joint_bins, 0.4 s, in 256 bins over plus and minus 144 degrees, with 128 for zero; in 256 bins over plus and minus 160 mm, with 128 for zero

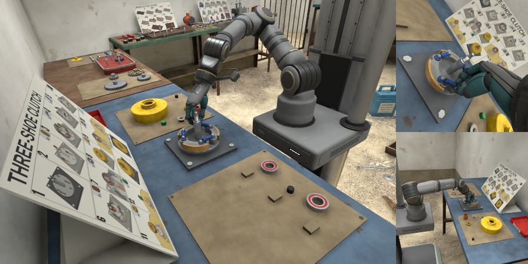R joints 99 55 106 126 -64 44 18, 448 -40 56, 4 0 -100, 96 29 4, 5, tips 13 31 104, 20 50 105, 5 49 105. Torso joints 369. Base. Camera 731 495 405, -39 -75 -54, -86 51 -8

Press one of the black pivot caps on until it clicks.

128 129 129 127 128 130 128 0 128 128 128 128 128 128 128 128 128 128 128 128 128
